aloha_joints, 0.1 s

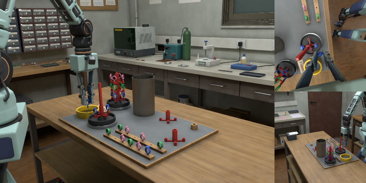R joints -48 19 -4 121 2 41 103, 316 280 124, 0 -1 -100, -86 -51 0, 22. Torso joints 403. Base. Camera 215 -782 429, 27 93 -26, 96 -29 -3
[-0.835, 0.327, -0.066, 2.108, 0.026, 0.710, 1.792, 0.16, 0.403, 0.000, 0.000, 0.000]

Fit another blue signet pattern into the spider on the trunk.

[-0.826, 0.396, -0.082, 2.014, 0.050, 0.729, 1.840, 0.15, 0.403, 0.000, 0.000, 0.000]
